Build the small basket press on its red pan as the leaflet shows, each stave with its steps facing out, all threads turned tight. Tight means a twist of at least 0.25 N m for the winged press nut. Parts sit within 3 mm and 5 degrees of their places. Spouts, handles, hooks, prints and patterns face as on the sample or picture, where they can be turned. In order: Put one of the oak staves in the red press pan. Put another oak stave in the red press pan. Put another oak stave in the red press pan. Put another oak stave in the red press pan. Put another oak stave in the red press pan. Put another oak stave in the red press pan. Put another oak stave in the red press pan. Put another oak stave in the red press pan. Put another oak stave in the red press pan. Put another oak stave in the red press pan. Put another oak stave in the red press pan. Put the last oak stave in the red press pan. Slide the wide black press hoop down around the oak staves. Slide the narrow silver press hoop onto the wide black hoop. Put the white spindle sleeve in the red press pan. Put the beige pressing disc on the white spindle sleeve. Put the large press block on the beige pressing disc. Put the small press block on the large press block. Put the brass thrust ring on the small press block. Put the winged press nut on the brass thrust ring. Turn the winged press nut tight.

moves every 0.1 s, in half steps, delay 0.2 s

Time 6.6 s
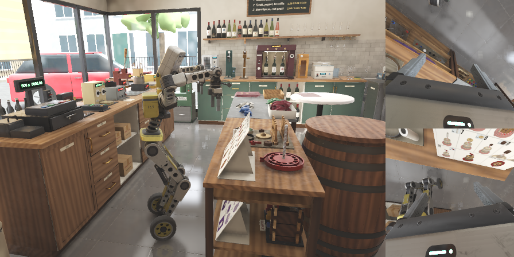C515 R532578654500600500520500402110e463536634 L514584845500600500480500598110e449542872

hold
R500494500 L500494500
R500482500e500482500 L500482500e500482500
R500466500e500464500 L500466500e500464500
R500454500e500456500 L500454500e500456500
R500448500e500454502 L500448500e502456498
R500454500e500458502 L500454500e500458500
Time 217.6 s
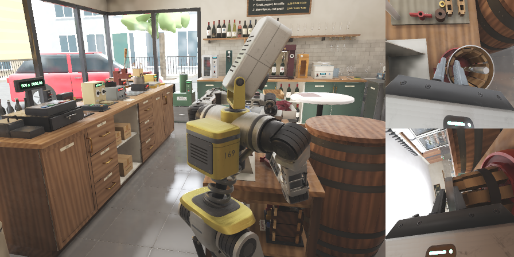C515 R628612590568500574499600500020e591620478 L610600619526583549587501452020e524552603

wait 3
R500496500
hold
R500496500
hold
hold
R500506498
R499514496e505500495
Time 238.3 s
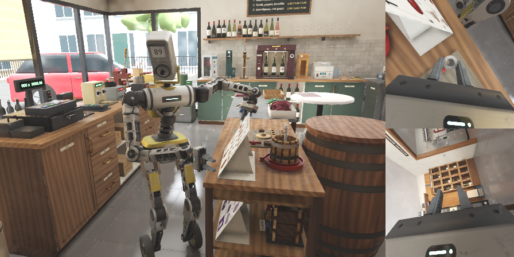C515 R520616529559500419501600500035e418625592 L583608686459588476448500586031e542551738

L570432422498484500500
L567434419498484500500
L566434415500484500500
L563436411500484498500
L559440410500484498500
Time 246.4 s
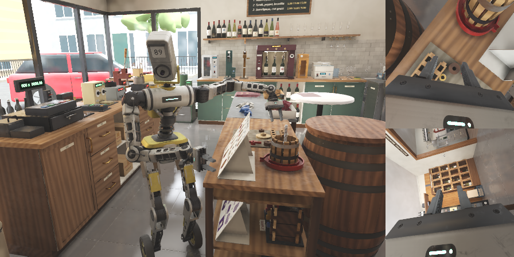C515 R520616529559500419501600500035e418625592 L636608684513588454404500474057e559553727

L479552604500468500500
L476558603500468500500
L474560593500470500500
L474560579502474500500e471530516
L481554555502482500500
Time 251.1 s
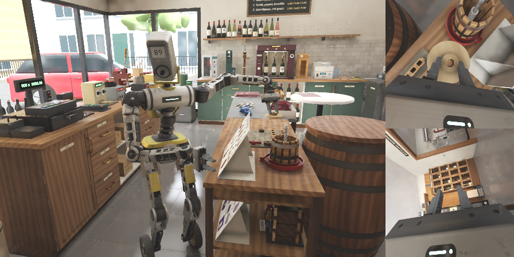C515 R520616529559500419501600500035e418625592 L626590665513588455404500472039e557543727

L501462379500504498500
L503468377
L505484376
L504496383498500500500
L502512403
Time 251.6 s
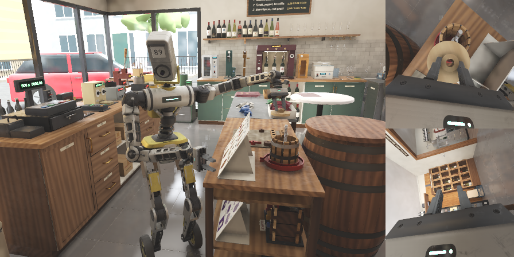C515 R520616529559500419501600500035e418625592 L626578632509588454402500480039e574549709

L501526428
L500534461
L499536484
L500522498
L500508500
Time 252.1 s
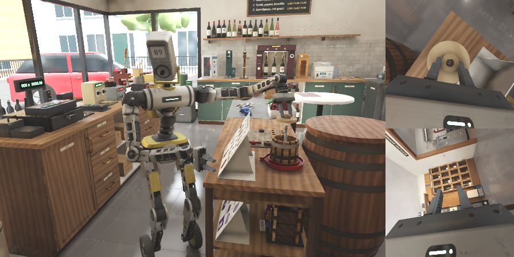C515 R520616529559500419501600500035e418625592 L626583609509588454402499480039e583561690

hold
hold
hold
L498508500
L498516500
L498520500
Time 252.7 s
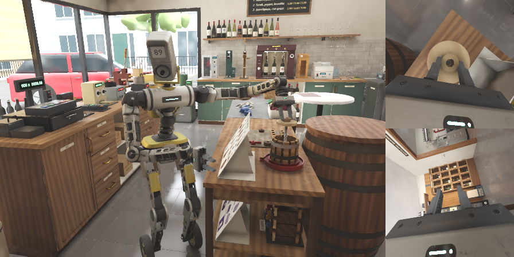C515 R520616529559500419501600500035e418625592 L626586608509588453402499480039e583561691

L500520502
L500514500
hold
hold
L500522500
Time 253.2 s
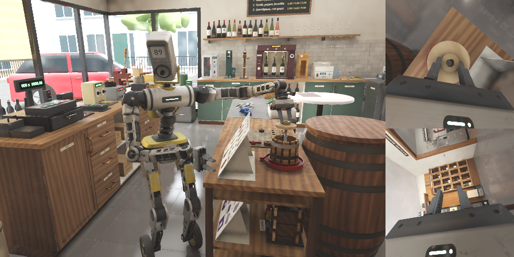C515 R520616529559500419501600500035e418625592 L626591609509588453402499480039e582561693

L500548500
L500566500
L500572500
L500564500
L498548502
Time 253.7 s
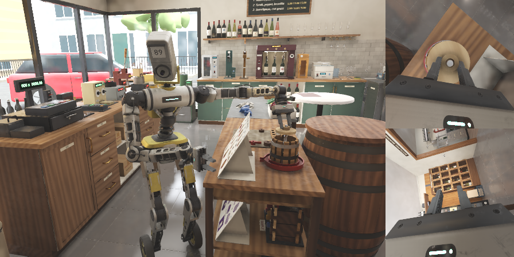C515 R520616529559500419501600500035e418625592 L626600608509588453402499480039e582561694

L500534502
L500524500
L500512500
hold
hold
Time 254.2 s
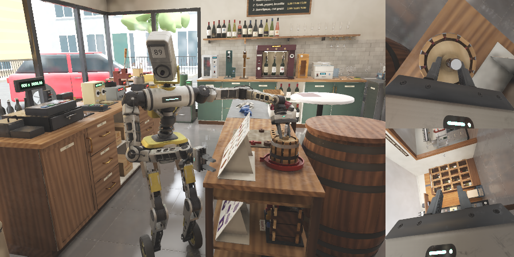C515 R520616529559500419501600500035e418625592 L626612609509588453402499480039e582561695

hold
L500500500500500500513
hold
hold
hold
L500490500
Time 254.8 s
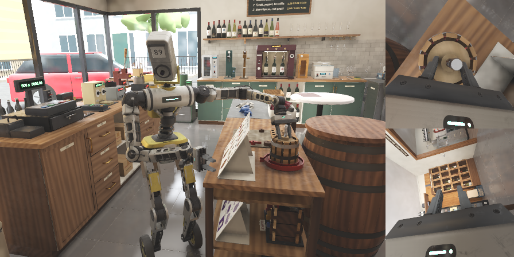C515 R520616529559500419501600500035e418625592 L626613609509588453402499480052e581561695

L500470500
L499452506500504500500
L499448516502508500500
L498452541504516501505
L496460570506528501500
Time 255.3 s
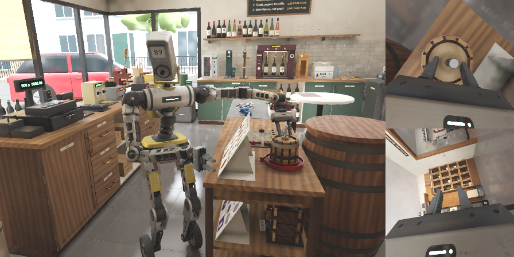C515 R520616529559500419501600500035e418625592 L625607609509588453402499481052e581560695

L495472593508538500510
L494486608510542500500e478464541
L493500612512544500505e474468540
L495512611512546500500
L495526611512546498505
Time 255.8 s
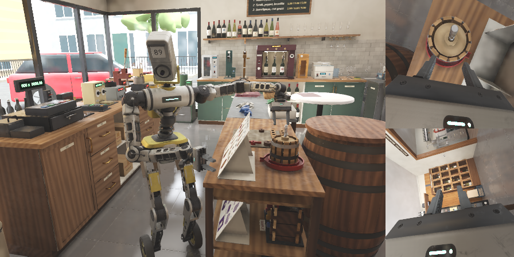C515 R520616529559500419501600500035e418625592 L625598629497591458400500508064e577551705

L496540609509544496500
L498552607509544496500
L497560603509542496500
L498572597509538494500
L498582590507536494500
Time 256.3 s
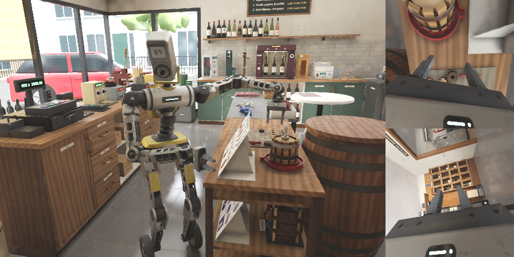C515 R520616529559500419501600500035e418625592 L624606660484595471412500548074e572544712

L499588576505532495500
L500590557505524497500
L499578537504516497500
L499558516
L501534504
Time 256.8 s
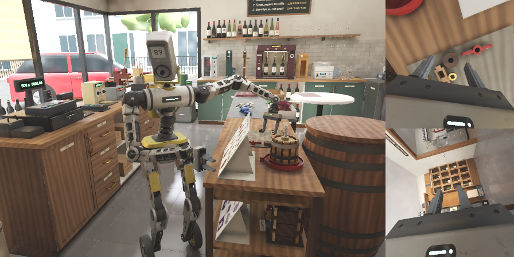C515 R520616529559500419501600500035e418625592 L624628682481597482431500572074e572546712

L500514500502500500500
hold
L500500500
hold
hold
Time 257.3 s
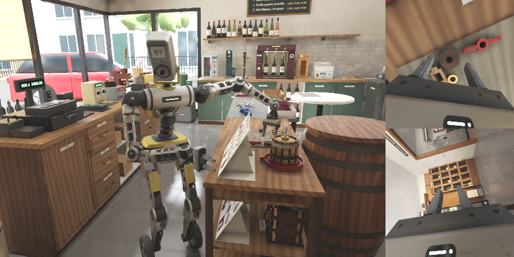C515 R520616529559500419501600500035e418625592 L624637684481597484433500575074e573549710

hold
L498512500
L498528500
L500536500
L500536500
L500532500
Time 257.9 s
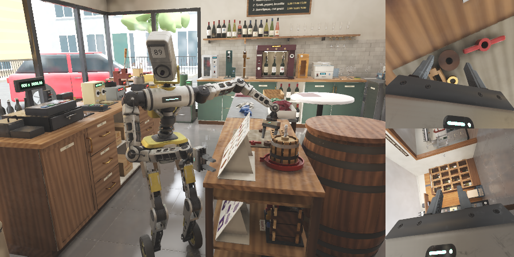C515 R520616529559500419501600500035e418625592 L624641684482597484433500575074e574550710

L500524500
L500512500
L500504500
hold
L500500500500500500460
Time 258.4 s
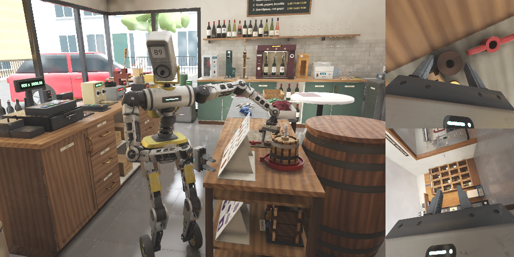C515 R520616529559500419501600500035e418625592 L624647684482597484433500575074e576553707

L500500500500500500460
L500500500500500500460
L500500500500500500490
L500500500500500500490
L500500500500500500490
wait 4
L500478500
L502454498
L506428489
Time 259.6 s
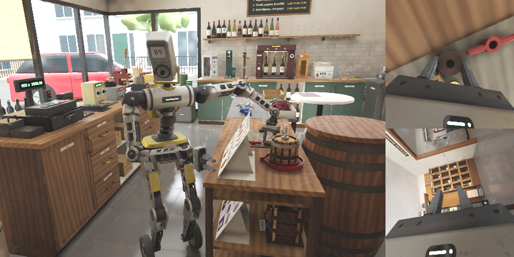C515 R520616529559500419501600500035e418625592 L624647684482597484433500575055e576553707

L514412477
L522400461
L527394445e503502495
L529396435e513516483
L528398427e522526469
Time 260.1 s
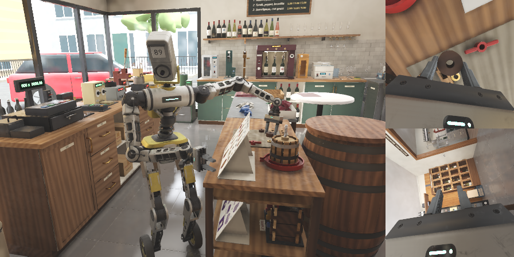C515 R520616529559500419501600500035e418625592 L627627679482597484433500575055e573548710

L525404421
L521408416
L516416411
L512428412e535534405
Re502498500 L506444421e524502417
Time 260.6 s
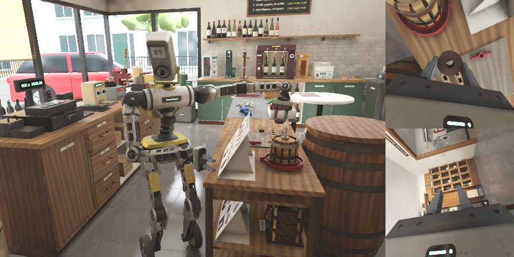C515 R520616529559500419501600500035e418625592 L633599659482597484433500575055e580556700

Re498500500 L502456432e514478440
L498460429e509470445
L491456408e506468431
L483462391e505470423
L475478389e500482433
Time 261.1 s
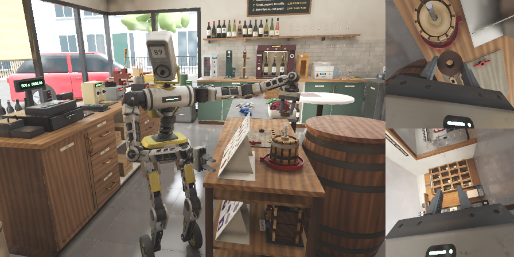C515 R520616529559500419501600500035e418625592 L634584638481597484433500574055e585556680

L471502402
L472526426
L477540450
L486544474
L496536493
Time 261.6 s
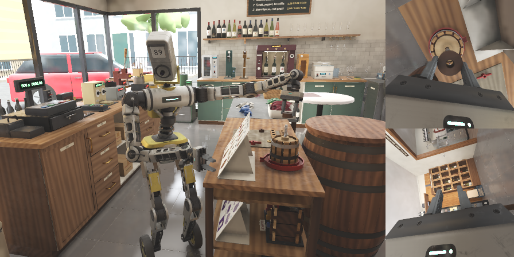C515 R520616529559500419501600500035e418625592 L627581612482597484433499575055e585553664

L500518500
hold
hold
hold
hold
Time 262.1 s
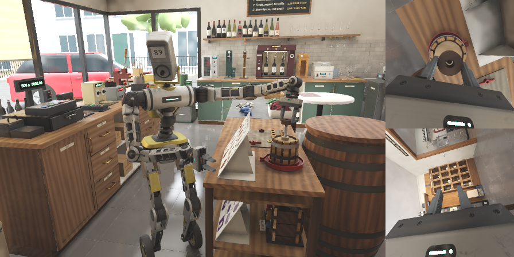C515 R520616529559500419501600500035e418625592 L626589609482597484433500575055e586556665

L500508502
L500518502
L500522500
L500522500
hold
L500504500
hold
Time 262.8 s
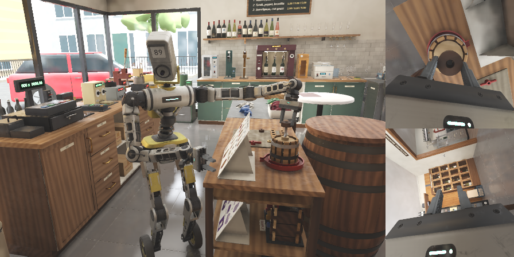C515 R520616529559500419501600500035e418625592 L626593609481597484433500575055e586558666

hold
L500522500
L500544500
L500554500
L500552500
L500540500
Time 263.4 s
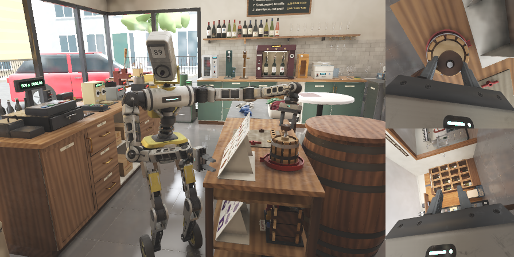C515 R520616529559500419501600500035e418625592 L626598609482597484433500575055e586560667

L500526500
L500512500
L500504500
hold
hold
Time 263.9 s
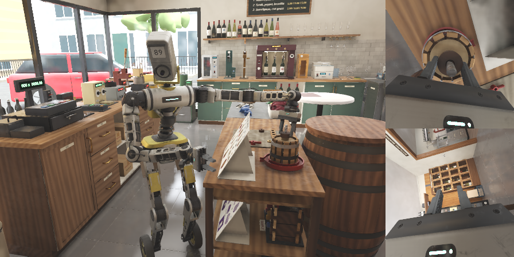C515 R520616529559500419501600500035e418625592 L626608609481597484433500575055e586563669

L500500500500500500513
hold
hold
hold
L500490500
L500468500
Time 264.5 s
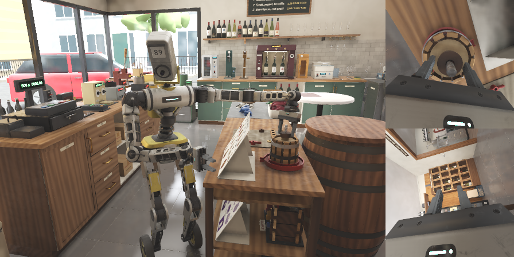C515 R520616529559500419501600500035e418625592 L626608609482597484433500575068e586563669

L499452506500498500500
L499448515500492500500
L501456535500480500500
L500470561500466500500
L501484582500454500500
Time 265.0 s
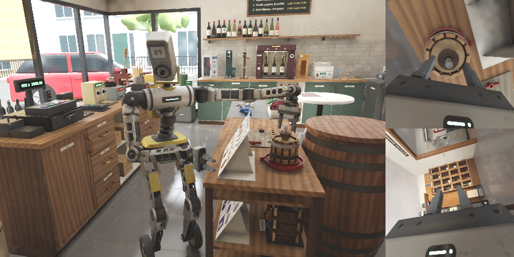C515 R520616529559500419501600500035e418625592 L625599610482597483431500573068e586560670

L501494592500448500500
L500502596500446502497
L500506598500444502500
L500510598500444500500
L502512598500446500500
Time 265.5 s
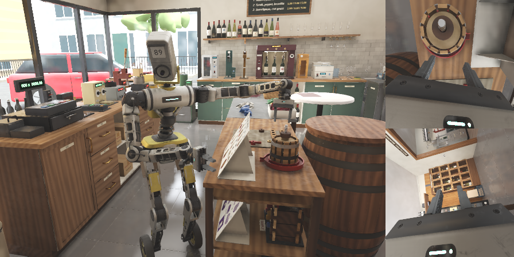C515 R520616529559500419501600500035e418625592 L626595632491597477407500538066e582558694

L502514600500446500500e452482573
L502516600500444500500e447486568
L500518600498444500500e446488562
L500520600500446500497
L502520600500446500500
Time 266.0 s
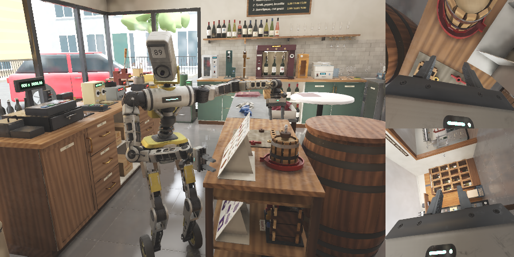C515 R520616529559500419501600500035e418626592 L627598659504597476401500485065e569552717

L502522600500446500500
L503524602500446500500
L503524602502446500500e461492527
L503524602502446500500e462500524
L500526600500446500500
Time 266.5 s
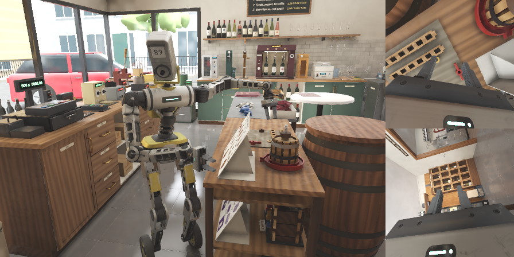C515 R520616529559500419501600500035e418625592 L628604687516597480422500438062e555548730

L500528600500446500500
L501530602500446500500
L501532602500446500500
L500534600500446500500e491508506
L502534600502446500500e496512503
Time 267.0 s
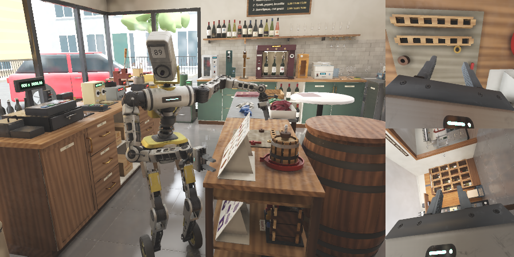C515 R520616529559500419501600500035e418625592 L629612715523597490463500407062e547548735

L502536600502448500500e504518501
L502542600500448500500
L502546598500448500500
L503550591502452502500
L506554580502460500500
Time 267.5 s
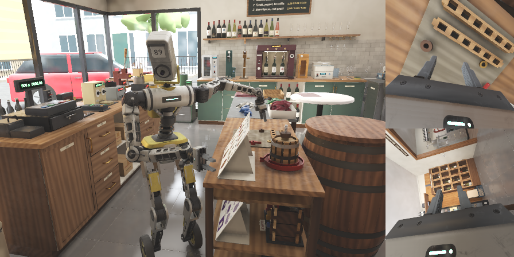C515 R520616529559500419501600500035e418625592 L630622743525597503514499401062e547552736

L508554558500472500500
L508548531500486500500
L508532511502496500500
L505514503
hold
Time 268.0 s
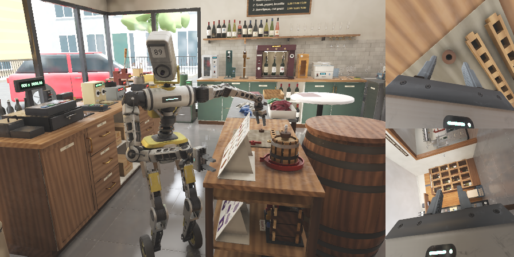C515 R520616529559500419501600500035e418625592 L632636761522597510545499411062e555562730

hold
hold
hold
L500520500
L502542500
L504546499
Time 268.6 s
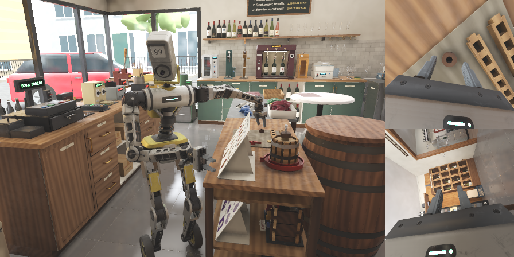C515 R520616529559500419501600500035e418625592 L633638761522597511545500411062e556563729

L500536500
L498520500
hold
hold
L500498500500500500460
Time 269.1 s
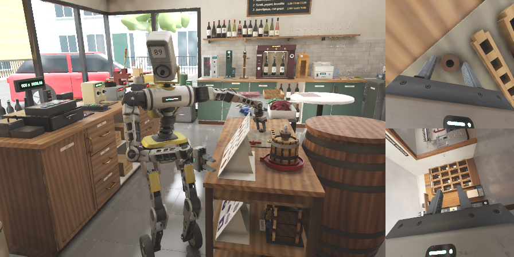C515 R520616529559500419501600500035e418625592 L633647761522597511545500411062e559570727

L500500500500500500460
L500500500500500500460
L500500500500500500490
L500500500500500500490
L500500500500500500490
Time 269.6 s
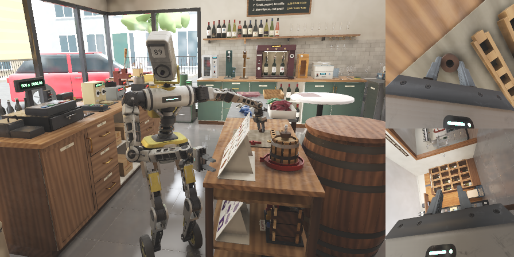C515 R520616529559500419501600500035e418625592 L633647761522597511545500411040e559570726

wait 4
L500480500
L502460498
L504452481498502500500
L510454459498508500500e487466515
L516450431500514500500
L520444408500518500500
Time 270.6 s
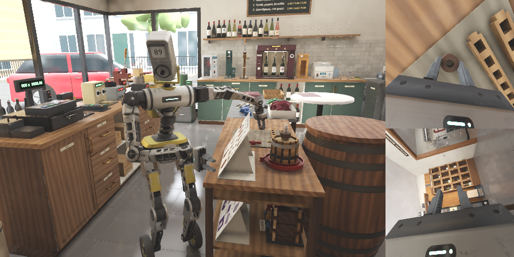C515 R520616529559500419501600500035e418625592 L633640760522597511544500410040e557565729

L519444396500520500500
L518446390500522500500e502462498
L517446386500522500500e503474495
L515446385498522500500
L511448385498522500500
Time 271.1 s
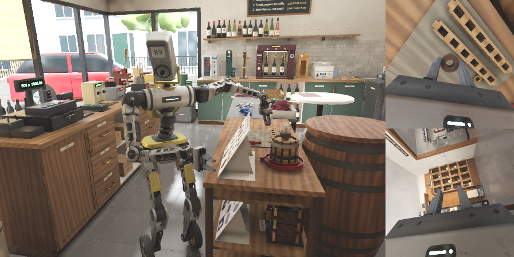C515 R520616529559500419501600500035e418625592 L638626735524597507528500404040e555552730

L509450384500524500500
L507452384500524500500e519496484
L502452383500522500500
L500452384498522500500
L498454384498524500500
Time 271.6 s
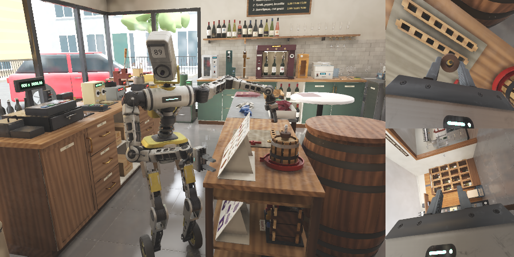C515 R520616529559500419501600500035e418625592 L640611703525597502507501400040e559547727

L498454382500524500500
L496456382500524500500
L492458381500524500500e542524455
L490458382500522500500
L487458380500522500500
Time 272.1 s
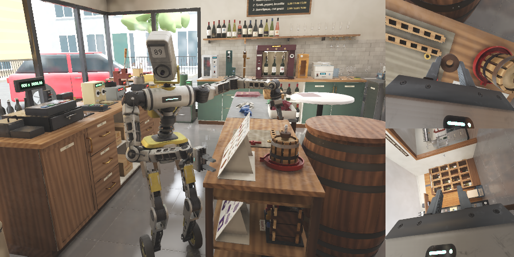C515 R520616529559500419501600500035e418625592 L638598671524597496485500401040e568548717

L483462381500524500500
L481464381500524500500
L479468382500524500500
L476474383500524500500
L472482387500522500500
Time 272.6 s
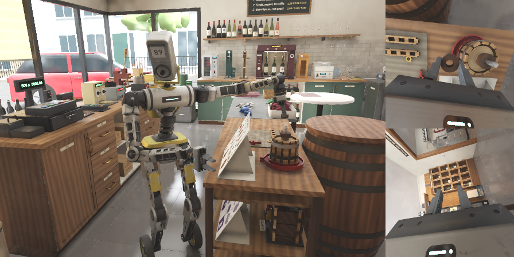C515 R520616529559500419501600500035e418625592 L633587638523597491463500407040e580556698

L475496407498518498500
L479510431498514498500
L488524460500508500500
L494532481
L499522494
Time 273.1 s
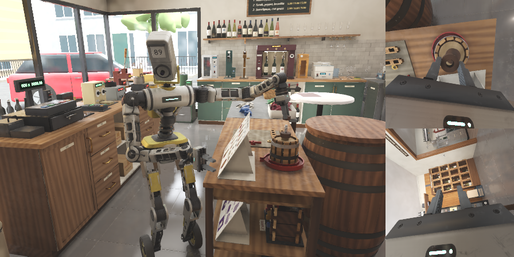C515 R520616529559500419501600500035e418625592 L626584611521597487446500416040e585561677

hold
hold
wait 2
L500506502
L500512502
L500514502
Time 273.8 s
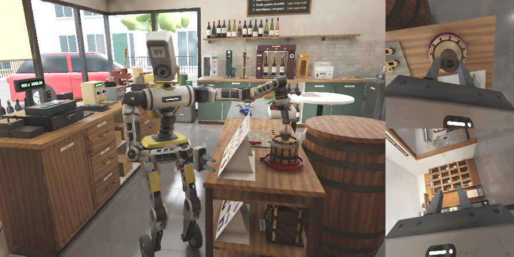C515 R520616529559500419501600500035e418625592 L625589609521597487445500416040e585562676

L500516502
L500516500
L500514500
L500508500
L500504500
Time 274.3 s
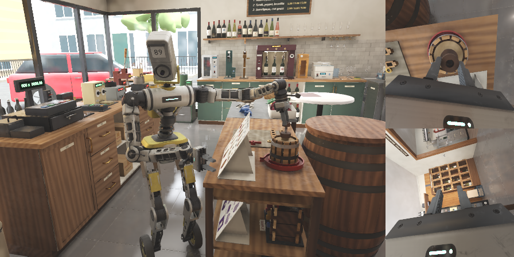C515 R520616529559500419501600500035e418625592 L626592609521597487445500416040e585563678

hold
hold
L500520500
L500540500
L500540500
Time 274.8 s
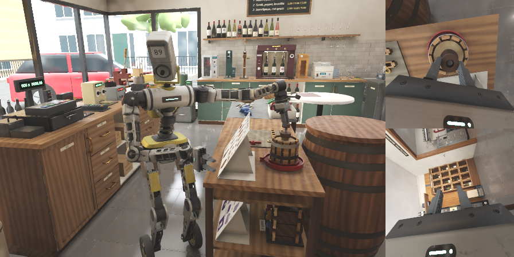C515 R520616529559500419501600500035e418625592 L626594609521597487445500416040e585563678

L500528500
L500514500
hold
hold
L500502500500500500514
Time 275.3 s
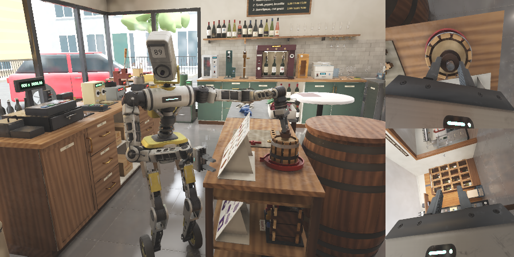C515 R520616529559500419501600500035e418625592 L626602609521597487445500416040e585565680

hold
hold
hold
L500488500
L500468500
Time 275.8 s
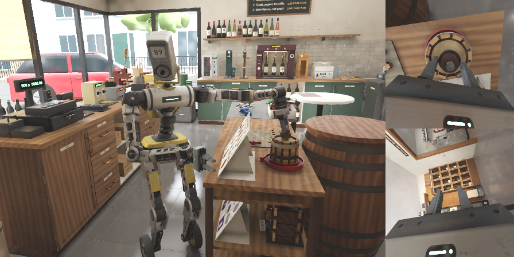C515 R520616529559500419501600500035e418625592 L626602609521597487445500416054e585565680

L501450504
L501440514
L501446535500498500500
L503458563500494500500
L507478591500492500500
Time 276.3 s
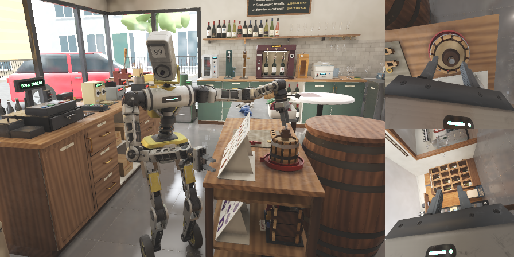C515 R520616529559500419501600500035e418625592 L626591611521597487446500416054e585563679

L505500611500492500500
L505518622500490500500
L505534624500490500500e448458605
L506546619500490502500
L506556615498490502500
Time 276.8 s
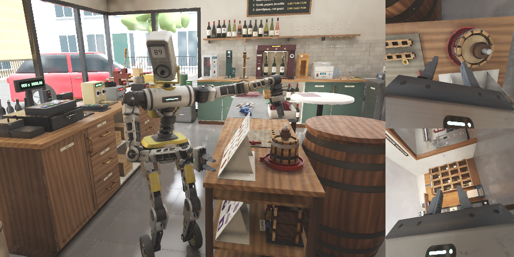C515 R520616529559500419501600500035e418625592 L628589639523597489453501412054e579555701

L505564613500492500500
L504570609500492500500
L505574603500490500500e459492539
L507580601500492500500e466502532
L506584597500492500500e476502521
